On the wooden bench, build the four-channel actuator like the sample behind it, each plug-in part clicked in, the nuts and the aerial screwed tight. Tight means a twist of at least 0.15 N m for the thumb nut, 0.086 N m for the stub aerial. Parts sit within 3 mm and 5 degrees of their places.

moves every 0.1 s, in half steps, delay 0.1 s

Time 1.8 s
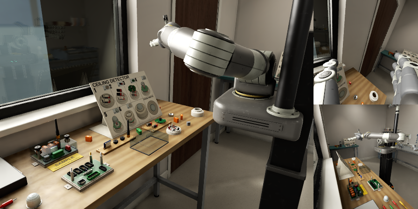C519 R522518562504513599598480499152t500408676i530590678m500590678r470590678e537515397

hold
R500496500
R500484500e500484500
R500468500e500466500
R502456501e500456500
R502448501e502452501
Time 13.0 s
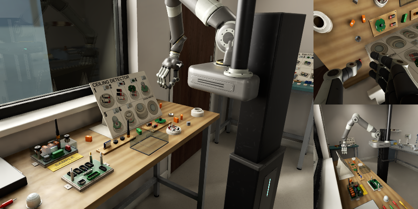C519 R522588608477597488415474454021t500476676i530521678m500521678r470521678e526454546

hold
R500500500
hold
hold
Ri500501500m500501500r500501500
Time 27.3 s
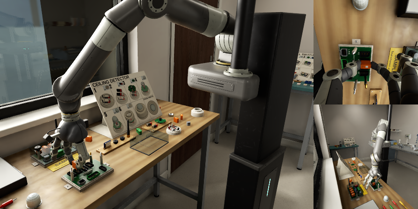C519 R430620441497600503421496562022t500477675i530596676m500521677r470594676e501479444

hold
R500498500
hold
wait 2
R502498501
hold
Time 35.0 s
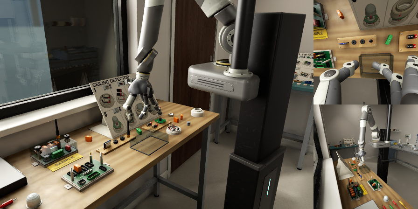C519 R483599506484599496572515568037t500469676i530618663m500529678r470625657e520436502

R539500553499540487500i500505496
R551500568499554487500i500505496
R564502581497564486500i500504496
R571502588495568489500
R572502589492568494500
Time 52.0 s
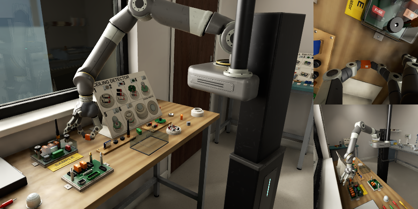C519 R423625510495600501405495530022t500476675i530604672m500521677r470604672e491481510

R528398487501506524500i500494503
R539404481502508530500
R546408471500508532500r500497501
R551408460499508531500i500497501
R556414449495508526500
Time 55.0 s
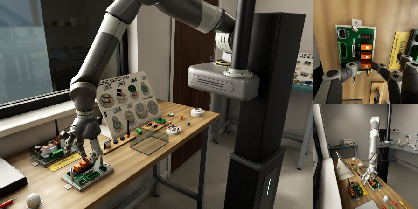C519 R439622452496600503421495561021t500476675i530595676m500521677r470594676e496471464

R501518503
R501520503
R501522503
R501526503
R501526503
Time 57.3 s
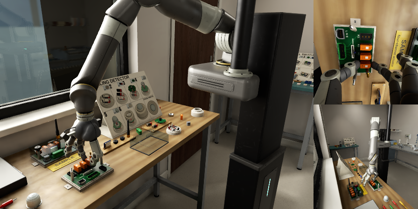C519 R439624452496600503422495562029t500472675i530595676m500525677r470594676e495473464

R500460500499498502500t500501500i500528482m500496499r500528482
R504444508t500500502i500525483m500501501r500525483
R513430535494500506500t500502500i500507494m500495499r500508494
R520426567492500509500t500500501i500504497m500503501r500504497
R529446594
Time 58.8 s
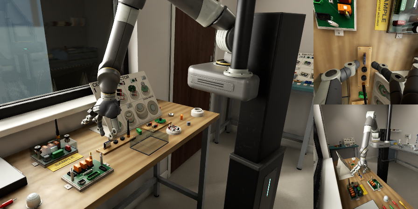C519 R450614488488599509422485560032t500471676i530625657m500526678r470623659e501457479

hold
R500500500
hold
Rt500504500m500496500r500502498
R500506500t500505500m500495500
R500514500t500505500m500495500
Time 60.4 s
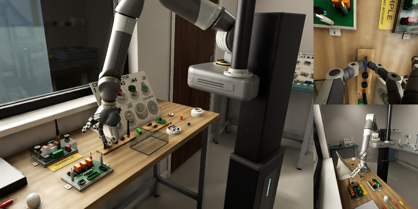C519 R450623488488599509421485560012t500481675i530623658m500516677r470621660e497464478

hold
Rt500503500m500496500r500502498
Rt500504500m500495500
R502500501m500495500
Rt500504501m500495500
Rt500504501m500495500
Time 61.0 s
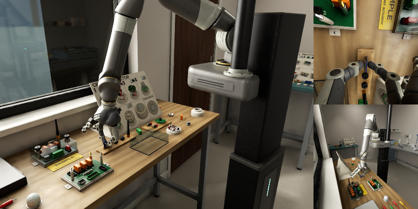C519 R450623488488599509421485560009t500482675i530624657m500515678r470621660e497464478

R500500500t500504500m500495500
Rt500504498i500500501m500493497
Rt500512494i500497503m500481490r500499500
Rt500519490i500493506m500469482r500496503
Rt500521489i500493506m500468481r500493506
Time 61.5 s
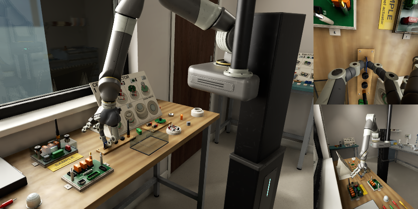C519 R450623488488599509421485560003t500485676i530624657m500511678r470621661e497464478

Rt500521490i500492506m500467482r500494505
Ri500492506r500495503
Ri500492506r500496503
Ri500492505r500498501
Ri500492505r500501499
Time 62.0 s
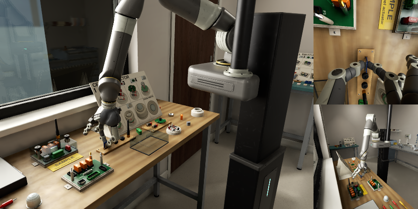C519 R450623488488599509421485560001t500486675i530614666m500511678r470609670e497464478

Ri500492505
Ri500492505r500497502
Ri500492504r500495503
hold
hold
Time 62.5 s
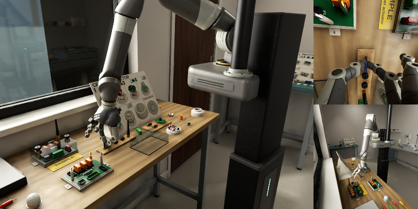C519 R450623488488599509421485560001t500486675i530601674m500511678r470606671e497464478

R500490500i500496501r500498501
R501478498499500502500
R500452493497500505500
R499430480493498510500r500498501
R493426452488498518500
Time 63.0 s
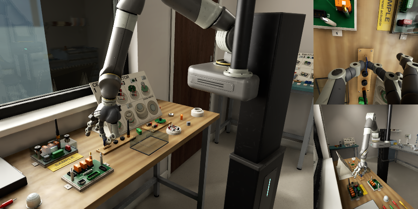C519 R450618488486599508421484560001t500486675i530594676m500511678r470602673e499459479

R490438421483498522500
R485460401483498518500
R481482388488500507500
R477496383497500491500r500498501
R477508383506500480500
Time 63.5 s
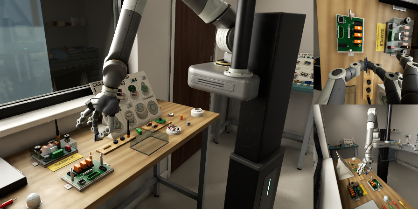C519 R447604466472596496423481561001t500486675i530594676m500511678r470601674e508448476

R476524388512502475500
R479540402514502471500e476580417
R487550436511500481500e474574449
R495550475
R501536496
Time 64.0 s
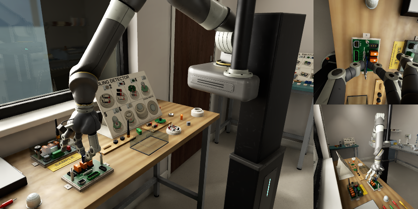C519 R441612439493600505421492561001t500486675i530594676m500511678r470599675e503464454

R502520501
hold
hold
R501500503
hold
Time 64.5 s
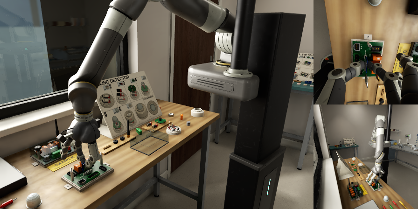C519 R441618438493600505421492560001t500486675i530594676m500511678r470599675e502469453

hold
hold
R503504502491502506500
R505508503484502513500
R506510506484500513500
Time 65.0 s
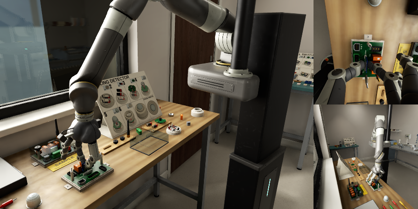C519 R442618438492600502421492561001t500486675i530594676m500511678r470599675e501468454

R505508503490500508500
R503506502495500504500
R505504503498500499500
R502502504506500494500
R498502496512500489500
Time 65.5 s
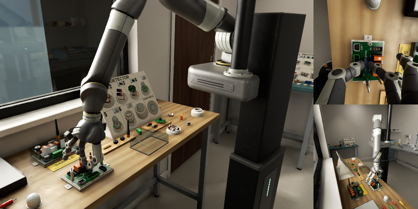C519 R442620439485599494422492562001t500486675i530594676m500511678r470599675e500466460

R496506492516500487500
R497508493515500488500
R499506497509500494500
R500506500504500498500
hold
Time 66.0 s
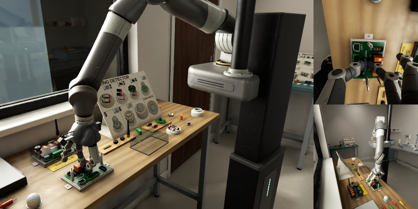C519 R442621438494600505421492561001t500486675i530594676m500511678r470599675e501471452

hold
R502510501499500502500
R500514500
R502516501
R502520501
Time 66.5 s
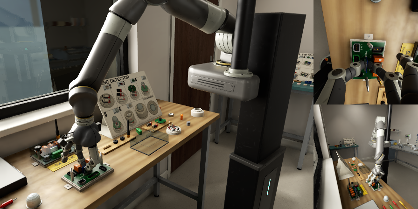C519 R441621438493600505421491561001t500486675i530594676m500511677r470599675e501472452

R500520500
R500522500
hold
R501522498498500499500
R502522501
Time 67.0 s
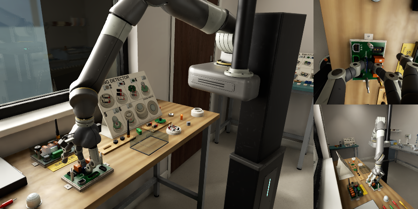C519 R442622438493600506421491561001t500486675i530594676m500511677r470599675e500473451

R503522502
hold
R502522501
R502514501
R500508500
R500502500
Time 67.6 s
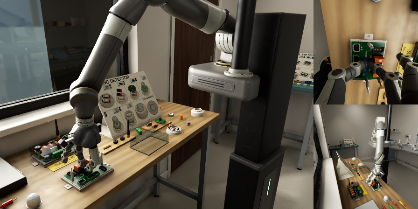C519 R442622438493600505421491561001t500486675i530594676m500511677r470599675e500472452

R500498500
R500496500
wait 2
R500498500t500511495m500483492
R500500500500502500500t500501500m500499500
Rt500498500m500501500
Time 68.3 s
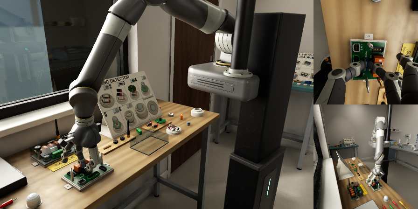C519 R442622438494600505421492561002t500486675i530594676m500511678r470599675e500472452

Rt500497500m500502500
Rt500497500m500503500
R500500500i500502499m500503500r500502499
R500490500i500504498m500505500r500503498
R502478501t500497500i500505498m500507500r500504497
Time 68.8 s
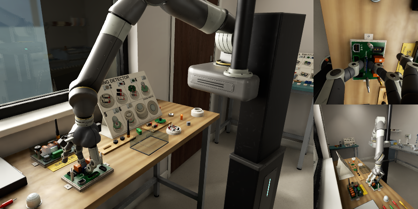C519 R442621438494600505422492562008t500482676i530595676m500514678r470600675e500472452

R502456504498504503500t500494500i500516491m500509500r500513491
R504436508496512507500t500494500i500519489r500516490
R512420522488522521500t500495500i500516490r500515490
R523418537482532534500i500511492r500512491
R529430551477534538500i500509494r500508493
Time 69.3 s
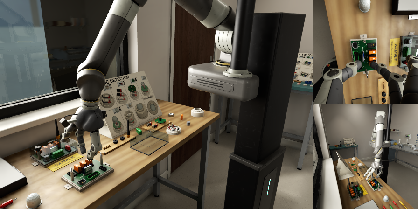C519 R443606441482598500431487571024t500476676i530615664m500523678r470617663e507458455

R530448559476534537500i500508494
R533460570475538534500i500506496
R539466582471546529500r500502499
R544470592469552520500
R544478599472556505500e514472591
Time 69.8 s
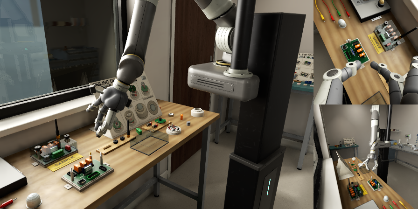C519 R452592460451587491468492594025t500475676i530624658m500523678r470625657e517440472

R543486601474560492500e521474577
R543492598476562482500e524476564
R539496596480560477500
R533500584485554473500
R530502578488552471500
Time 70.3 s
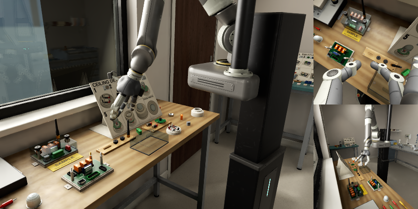C519 R464589487458591499525513596025t500475676i530624657m500523678r470625657e523433493

R532506582492556473500
R536512589496562473500
R539518593503562473500
R534524590508560474500e459538422
R531536586513558473500e440558424
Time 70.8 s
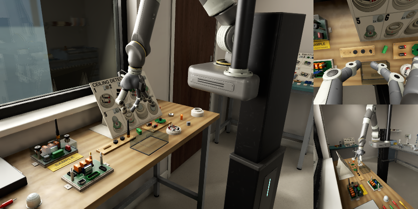C519 R474592511484598511575505566025t500475676i530624657m500524678r470625657e522433487

R531552586517556475500e426582427
R527574578518552481500e416602442
R522588561516546487500e419610463
R514586536512534493500e436594484
R508572517507520500500
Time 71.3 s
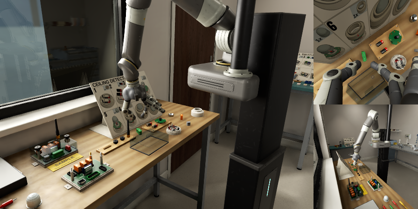C519 R482611531511597523596484522025t500475676i530624657m500524678r470625657e503455474

R504546505503508502500
R500522500
R498508499
hold
R500500500
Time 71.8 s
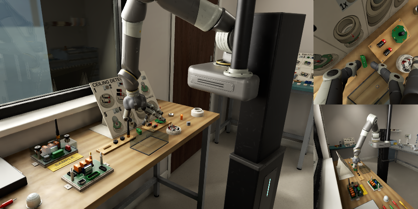C519 R483620533512596525598484515025t500475676i530624657m500524678r470625657e496466474

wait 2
R500514500
R500528500500498500500
R500532500
R500530500
R500522500
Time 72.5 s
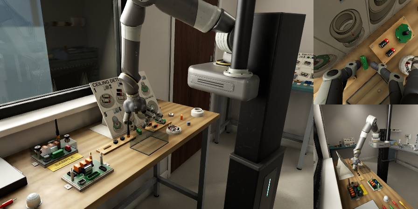C519 R483624532512596525597484516025t500475676i530624657m500524678r470625657e494470476

R500516500t500504500m500496500
R500508500t500505500m500495500
R502504501
Rt500504500m500495500
Rt500504500m500495500
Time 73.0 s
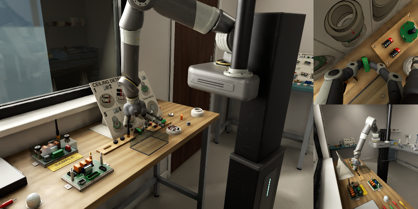C519 R482628532511596525597484516017t500479675i530624657m500520678r470625657e493472477

Rt500504500m500495500
Rt500502499m500495498
Rt500509496i500496504m500485493r500495504
Rt500516493i500493506m500475488r500493506
Rt500518492i500493506m500474487r500493506
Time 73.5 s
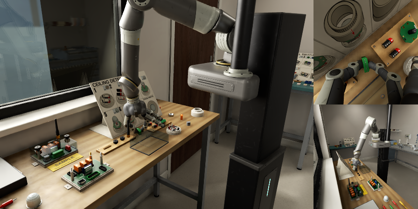C519 R483628533511596525597485516012t500481675i530624658m500516678r470624658e493472477

Ri500492506r500492506
Ri500492506r500492506
Rt500512496i500492506m500482493r500492506
Rt500507498i500492505m500490497r500492505
R500488500500498500500i500492505r500492505
